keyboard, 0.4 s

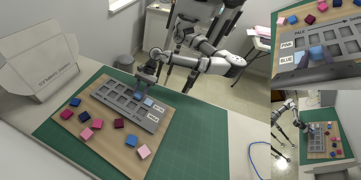R 49 525 418, -34 77 -53, -84 0 54, 43. Base. Camera 587, 4 76 64, 100 -6 0

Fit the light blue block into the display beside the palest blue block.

> f11 x10
